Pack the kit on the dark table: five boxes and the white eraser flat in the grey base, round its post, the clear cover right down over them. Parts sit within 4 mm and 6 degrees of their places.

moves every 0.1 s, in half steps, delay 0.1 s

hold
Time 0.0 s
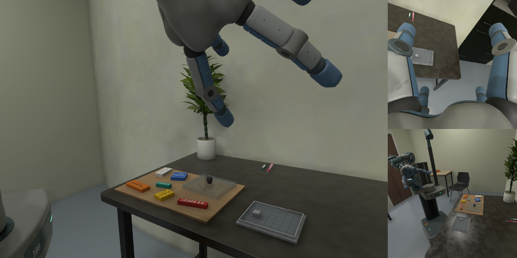C510 R520492332569545556548529417160t500407658i593500658m500593658r407500658e410454305

Ri503500499r497500499
Ri511500495r489500495
Ri518500490r482500490
Ri521500487r479500487
hold
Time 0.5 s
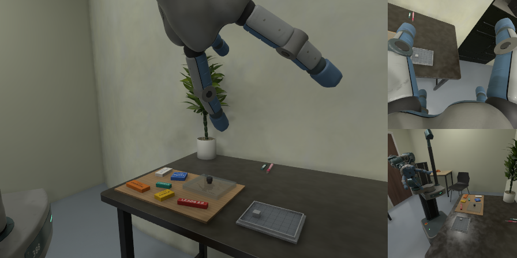C510 R520492332569545556548529417160t500407658i605500652m500593658r395500652e410454305

Ri513500491r487500491
Ri508500494r492500494
Ri507500494r493500494
Rt500501500i504500496m500499500r496500496
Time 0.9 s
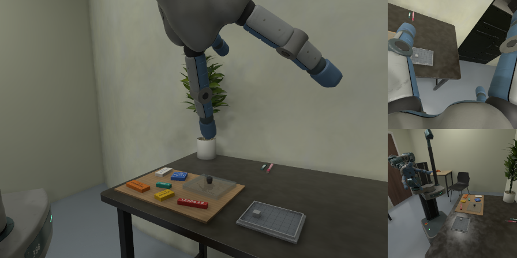C510 R520492332569545556548529417160t500407658i621500641m500593658r379500641e410454305

R497502508496498499500t500512500m500488500
R491504521490494497500
R483508538481488493500t500511500m500489500
R474512555471484490500t500510499m500490499
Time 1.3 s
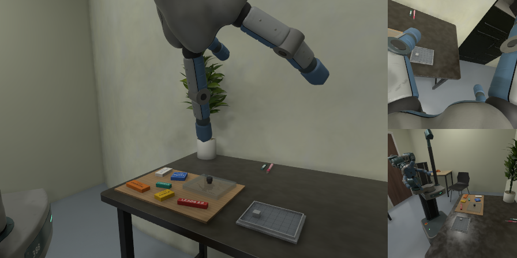C510 R519492335569547556551524417146t500418658i624500638m500583658r376500638e409455306

R468520570463478487500t500511500m500489500
R462526584460474486500t500511500m500489500
R459530591458470486500t500512500m500489500
R457534593456468486500t500511500m500489500
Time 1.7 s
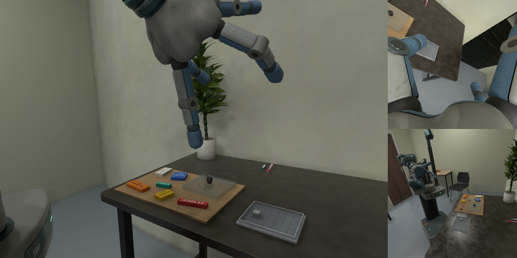C510 R512497350564555553565497424122t500430658i624500638m500571658r376500638e402458309

R457538593456466486500t500511500m500489500
R456540595458464486500t500512500m500489500
R458540595460464486500t500512500m500489500
R459542593459462488500t500512500m500488500
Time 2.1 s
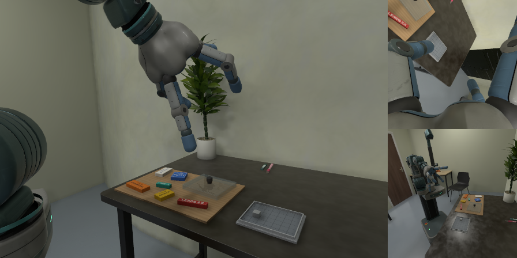C510 R502505369558564550580469448095t500445658i624500638m500559658r376500638e399464308

R459546593459460490500t500512500m500488500e546516500
R458548595461460490500t500512500m500488500e555508512
R456550595463458491500t500513500m500487500e559498524
R456552595465458491500t500513500m500487500e559486541
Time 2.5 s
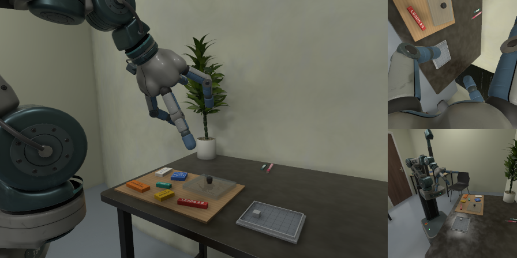C510 R494515389549574546587452484066t500460658i624500638m500545658r376500638e408468308

R459556593465456491500t500513500m500487500e559474555
R459556593467454491500t500506500m500487500e559464569
R459560593469452494500t500506500m500494500
R459560593471452494500m500493499
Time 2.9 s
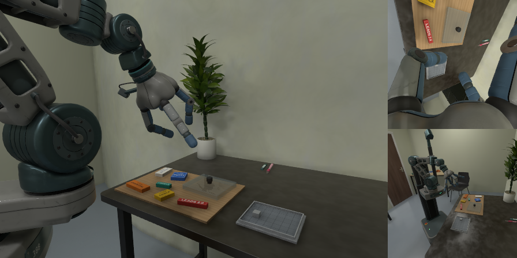C510 R485527408540582541582448525038t500473658i624500638m500530658r376500638e421463319

R457566593470452496500t500504499m500496498
R457570593472452496500t500507497i498500502m500490496r502500502
R459574591476450499500t500500499i500500499m500498500r500500499
R461576587478452499500t500498501
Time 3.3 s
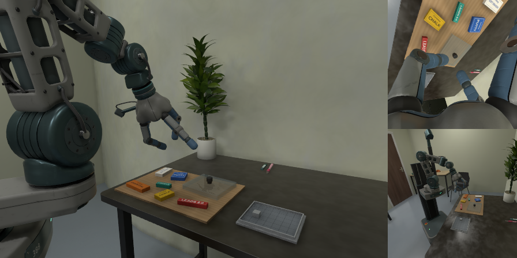C510 R476542428529589534565455562025t500479656i623500639m500523656r377500639e430455341

R467576578480456499500
R471572565486464500500
R479566548490472501500
R485558532494480501500
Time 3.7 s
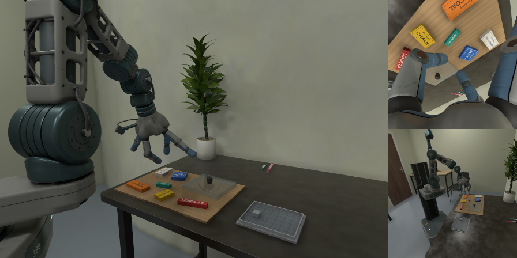C510 R468558443520594528543466584030t500475658i624500638m500525657r376500638e436454367

R493546521494488503500
R497534510491494505500
R499520504493498505500
hold
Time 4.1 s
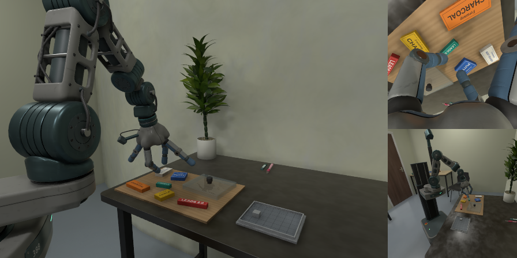C510 R467567446515596524536472589030t500475658i624500638m500525657r376500638e439457379

hold
hold
R500500500
R502504500498500502500t500502499m500499499
R503514505487500508500t500505498i499500501m500494498r501500501
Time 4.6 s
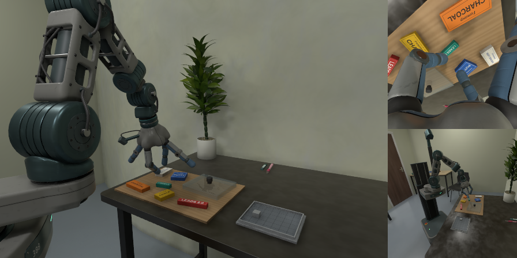C510 R467567447515596523537473589030t500475658i624500638m500525657r376500638e440457380

R507524509476500515500t500501500i500500499m500499500r500500499
R509538511471500518500t500503499i499500501m500496499r501500501
R509546509471500518500t500505498i496500504m500493497r504500504
R507550505480500511500t500499500i501500500m500501501r499500500
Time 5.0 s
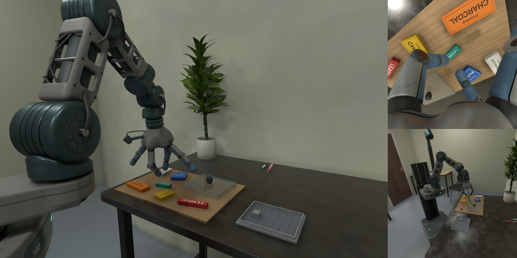C510 R468572448506599509538489592025t500478657i623500638m500522656r377500638e444462390

R504548503491500507500t500497501
R500536500498500502500
R500524500
R500512500
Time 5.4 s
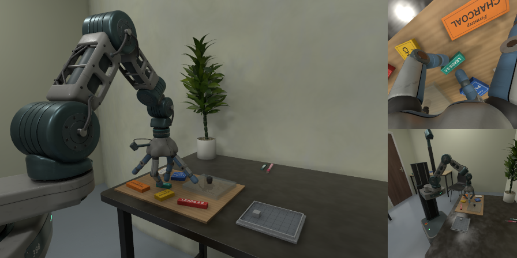C510 R468582448500600500539500592025t500477657i623500639m500522657r377500639e448468399

hold
hold
hold
Rm500499500
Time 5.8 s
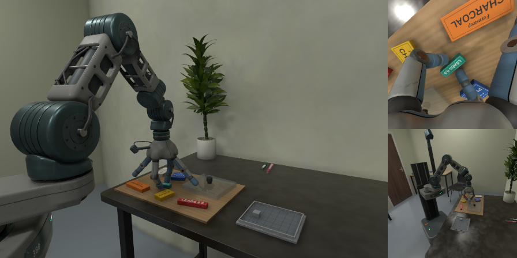C510 R468583448500600500539500592026t500477657i624500638m500522657r376500638e448469400

Rt500504500m500495500
hold
Rt500504500m500495500
Rt500504500m500495500
Rt500504500m500495500
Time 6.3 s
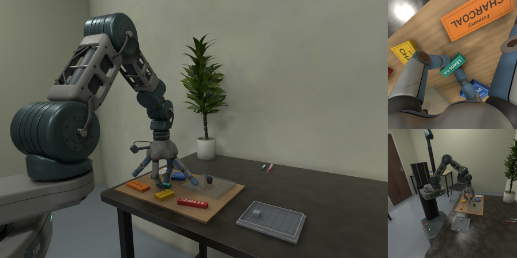C510 R468583448500600500539500592017t500481657i624500638m500518657r376500638e448469400

Rt500501500m500499500
Rt500502498i499500501m500495497r501500501
Rt500505497i496500504m500491495r504500504
R500492500i493500506r507500506
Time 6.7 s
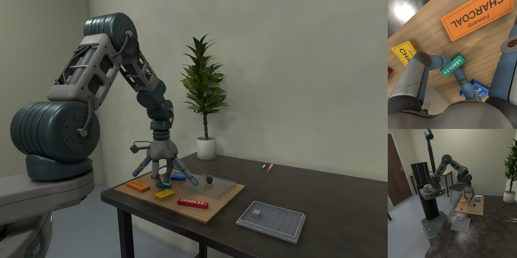C510 R468583448500600500539500592015t500482657i624500639m500516657r376500639e448469400

R502478498500498500500t500506498i493500506r507500506
R509462491505494497500i493500506r507500506
R519448482511488491500i493500505r507500505
R530442470521482483500i493500505r507500505
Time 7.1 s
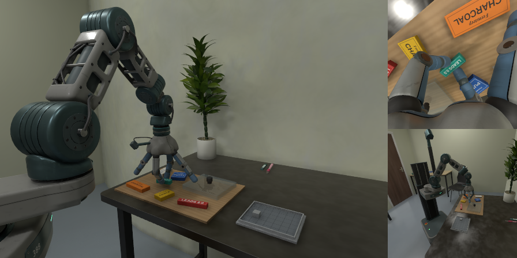C510 R470578447502600502536497593014t500483657i616500645m500516657r384500645e447467397

R540446461528474474500
R554452449525466469500i493500505r507500505
R569458439512458469500
R580466432500454474500
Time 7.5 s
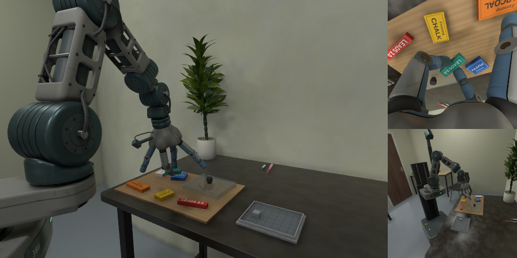C510 R480567439518596521513477596014t500483657i608500651m500516657r392500651e444458378

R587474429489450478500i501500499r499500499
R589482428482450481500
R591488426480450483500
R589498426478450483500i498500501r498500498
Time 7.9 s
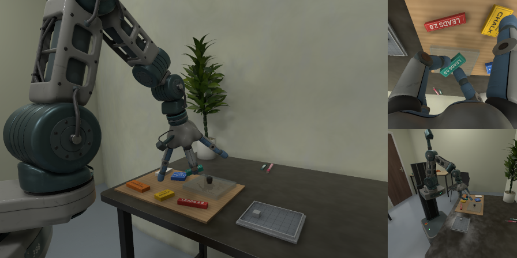C510 R498562424525595521475485596014t500483657i607500651m500516657r392500651e448456364

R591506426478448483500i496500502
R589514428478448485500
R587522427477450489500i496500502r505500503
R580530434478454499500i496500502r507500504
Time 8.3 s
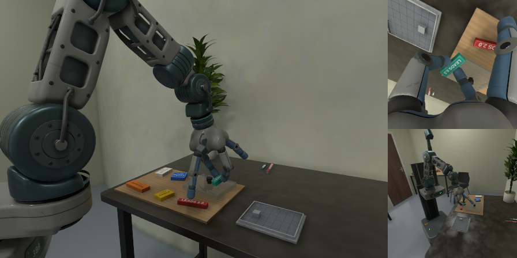C510 R517563408528595516441504581014t500483657i604500653m500516657r391500650e455458359

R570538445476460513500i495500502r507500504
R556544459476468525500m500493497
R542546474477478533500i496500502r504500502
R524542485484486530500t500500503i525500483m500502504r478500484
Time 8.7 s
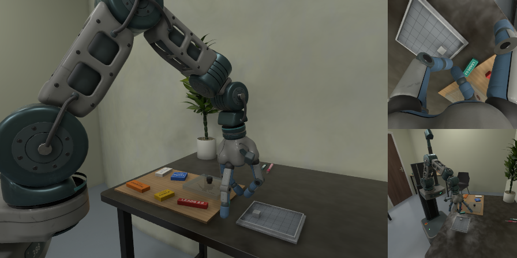C510 R530572397513599506421507561001t500488655i599500655m500507653r398500654e470465360

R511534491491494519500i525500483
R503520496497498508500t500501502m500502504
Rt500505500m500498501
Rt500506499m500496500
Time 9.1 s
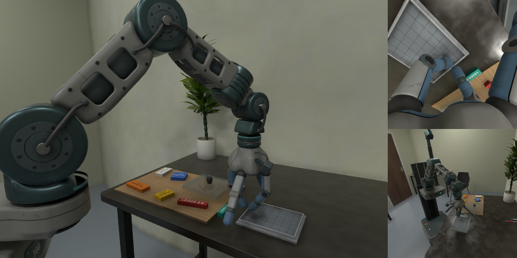C510 R532578396500600500418500557002t500488658i622500640m500510658r378500639e480474364

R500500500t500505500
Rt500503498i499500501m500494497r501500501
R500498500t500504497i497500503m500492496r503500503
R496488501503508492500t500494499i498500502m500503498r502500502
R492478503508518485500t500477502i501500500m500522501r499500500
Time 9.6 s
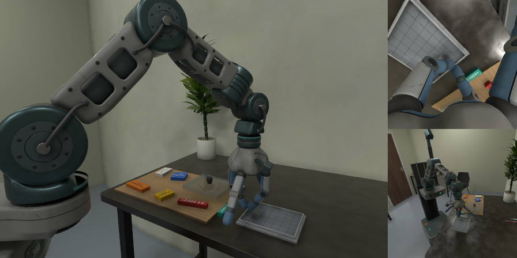C510 R532578396500600500418500557000t500492657i623500639m500507658r377500639e480474364

R487476506513532482500t500469502i502500498m500530501r498500498
R482480510512544484500t500477500m500528501
R480484511514552490500t500483498m500521499
R480488513513552494500t500492499m500512499
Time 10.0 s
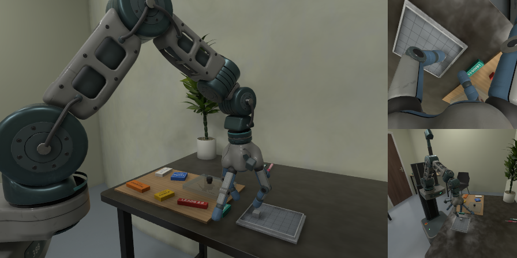C510 R530574397512599506432504573048t500465659i624500638m500532658r376500638e472467361

R482492512512552498500
R482494512512554500500
R482496514512554502500
R482498512512554504500
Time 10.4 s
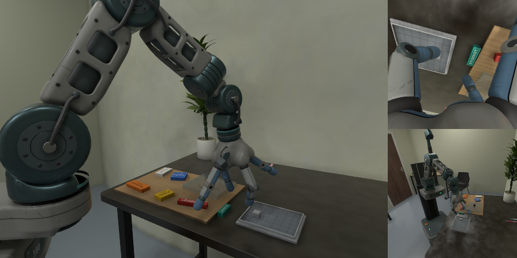C510 R526572400519598509465498594067t500457658i624500638m500543657r376500638e467463361

R482500512512552504500
R482500512511552506500
R480502513511552508500
R482504514511554510500
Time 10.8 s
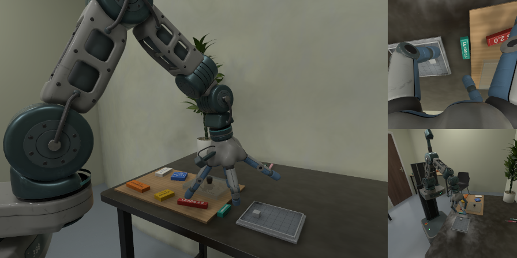C510 R522571402520598510503489599068t500457658i624500638m500544657r376500638e464462363

R482506512507554511500
R484508512504550515500
R488514510500542516500
R491516507496532516500
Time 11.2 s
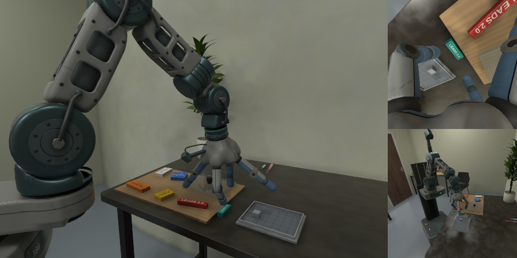C510 R518573405515598508541486590068t500457658i624500638m500544657r376500638e464462366

R495512503496516512500
R498504502
hold
hold
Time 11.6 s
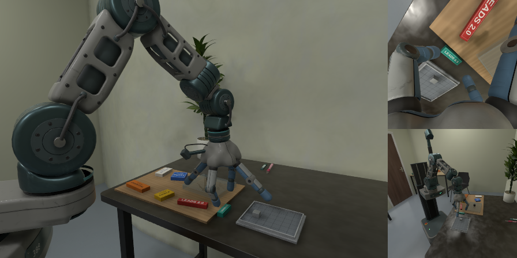C510 R517575406508600505555492583068t500457658i624500638m500544657r376500638e467464369

hold
R502514502497500506500t500503499m500497499
R504530503492500513500t500506498i497500503m500492498r503500503
R504540503492500513500t500502500i500500499m500497500r501500500
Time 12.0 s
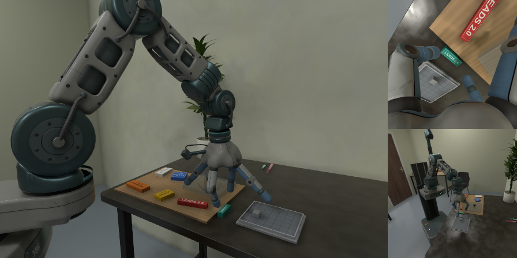C510 R517577406506600503555494583065t500458657i624500638m500542657r376500638e468465370

R502540502495500507500t500499501m500501501r500500499
R500532500t500497501
R502524500r499500499
R500512498
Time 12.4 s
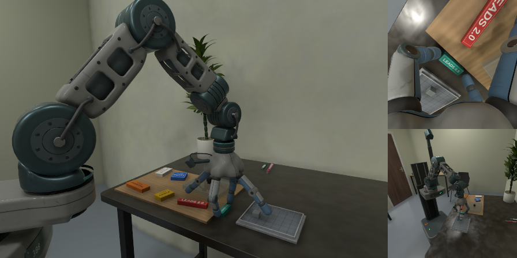C510 R517584406500600500555500583064t500458658i624500638m500541657r377500638e473471375

R500504498
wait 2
Rt500505500m500495500
hold
Rt500505500m500495500
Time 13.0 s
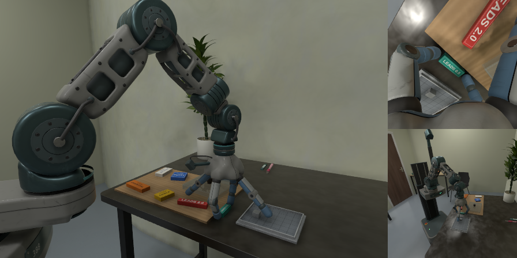C510 R518585406501600500555500583063t500459658i624500638m500541658r376500638e474471375

Rt500505500m500495500
Rt500505500m500495500
Rt500501499m500498499
Rt500503499i499500501m500493498r502500502
Rt500506497i495500505m500489496r507500506
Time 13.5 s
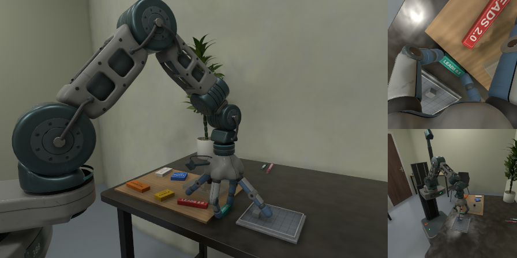C510 R518585406501600500555500583053t500464658i624500638m500537658r376500638e474471375

R500494500t500506498i493500506m500490497
R500482500t500507498i493500506m500490497r507500506
R502466498i493500506r507500505
R509450493502502498500i493500505r507500505
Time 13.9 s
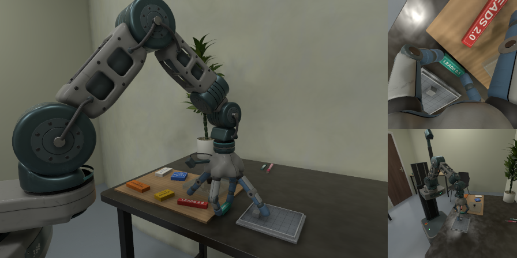C510 R518583406501600500555500583051t500465657i617500644m500536657r383500644e473471374

R518440484508502487500i493500505r507500505
R528440474514500470500i494500504r507500505
R539458467514500470500i493500504r507500505
R552484461506502487500
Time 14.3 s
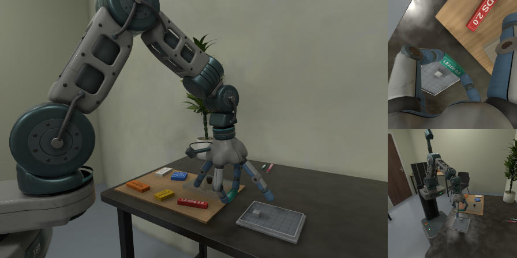C510 R522571402514599507555486583051t500465657i610500649m500536657r391500650e467464367

R553512465495502509500i494500504r502500501
R540532477486502524500i494500503r499500499
R522536489486502526500
R511532495491500519500i498500501r501500501
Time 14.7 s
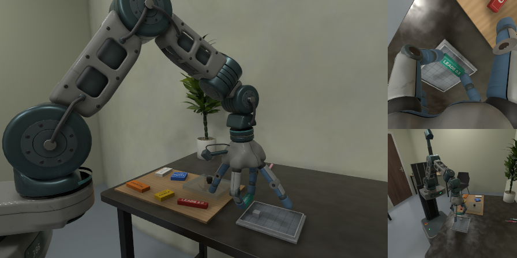C510 R531574396507600503557494582051t500465657i603500654m500536657r394500652e473467365

R502520498i497500501r503500502
Ri496500502
Ri497500501r499500499
R500500500
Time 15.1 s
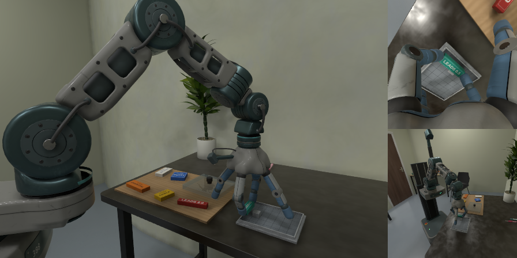C510 R532578396501600500557499582051t500465657i599500655m500536657r396500653e479472367

Rt500506499i499500500r499500499
Rr502500501
R500506502
R499510504t500506498r504500502
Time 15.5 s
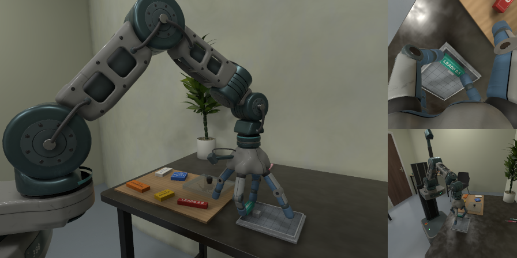C510 R532578396501600500557499582052t500465658i597500656m500535657r396500653e479472367

R499512504
R500510500
R500508498r503500501
R500506498
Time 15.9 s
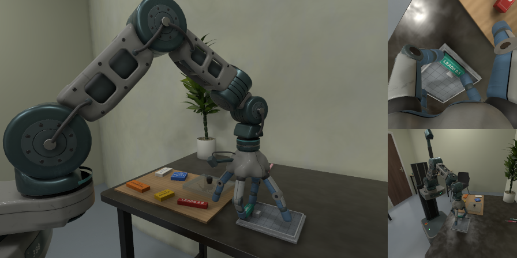C510 R532580396501600500557499582051t500465657i597500656m500536657r399500654e479473368

R500506500r503500501
R502506498
R502506498
R500508498
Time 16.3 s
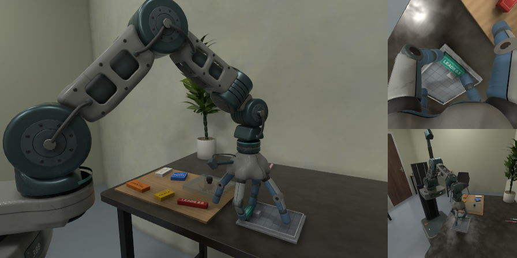C510 R532582396501600500557499582051t500465657i597500656m500536657r402500655e480474368

R498508500
R494508499
hold
R498502500
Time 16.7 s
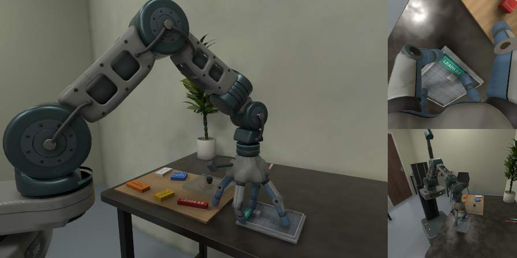C510 R531583396501600500557499582051t500465657i597500656m500536657r402500655e480474369

hold
R500502500
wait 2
Rt500504499m500492498
Rt500501499m500497499
Rt500499500m500501500
Rt500497500m500503500
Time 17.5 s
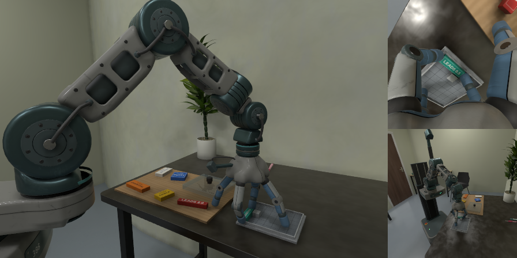C510 R532583396501600500557499582052t500465657i597500656m500536658r402500655e480474369

Rt500495500m500505500
hold
Ri505500498r495500498
Ri513500493r485500491
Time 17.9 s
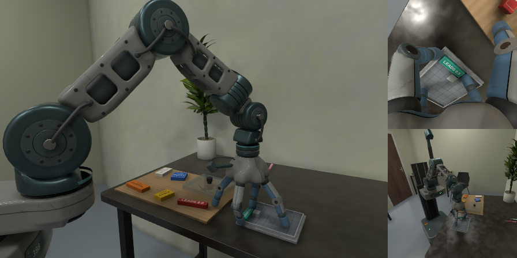C510 R531584396501600500557499582062t500460657i597500656m500541658r402500655e480474369

R500498500i515500491r482500489
R498486502500502500500i515500491r483500489
R495472505500504498500i513500491r486500490
R486456516503508494500i510500492r491500493
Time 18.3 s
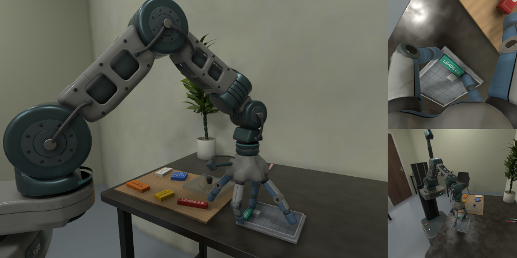C510 R531582396501600500558499582063t500459657i613500647m500541658r384500645e480474368

R476448529508514487500i508500493r495500495
R461446545517522476500i506500495
R449450560525528469500r498500498
R435456576528536474500
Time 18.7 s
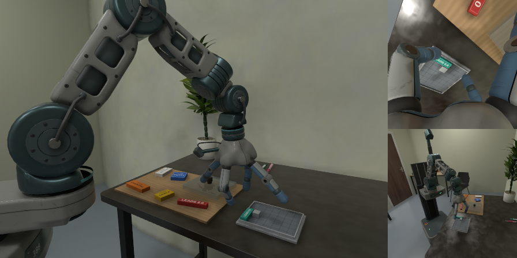C510 R526571403514599508566484573063t500459657i623500639m500541658r377500639e470466367

R427462587529542484500
R424468594527544498500
R421474600523544509500
R421482602520544515500
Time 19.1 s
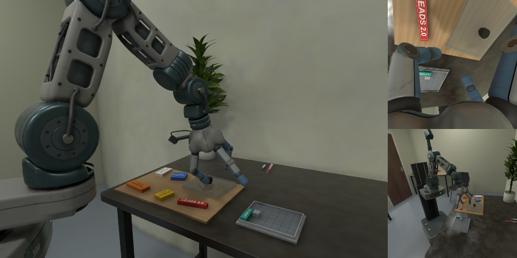C510 R511564422528594520582466546063t500459657i624500638m500541658r376500638e453458369

R421488604520546517500
R421492602520546519500
R421496602517546521500
R419500602517544521500
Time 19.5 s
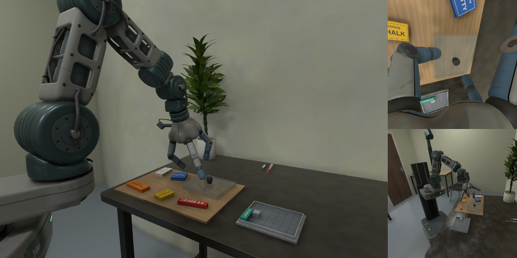C510 R494561444523594525596473511063t500459657i624500638m500541658r376500638e445458379

R419506604517544521500
R421512600515544520500
R426516595513542520500
R434520584510538518500
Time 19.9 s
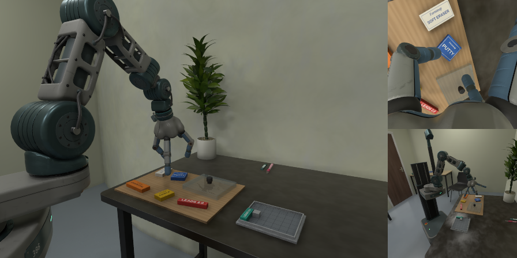C510 R477563465518594528597488478063t500459657i624500638m500541658r376500638e440460392

R446524571503534519500
R457530559491526519500
R469532546481518518500
R482530528476512515500
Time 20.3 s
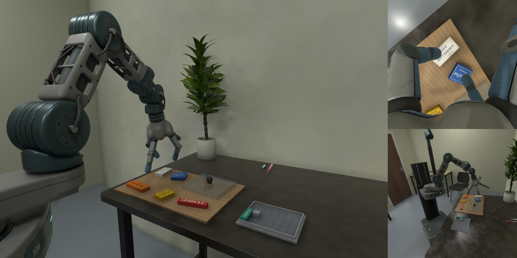C510 R466569479511597523590500457063t500459657i624500638m500541658r376500638e436466406

R490524513478506513500
R497514504487502508500
hold
hold
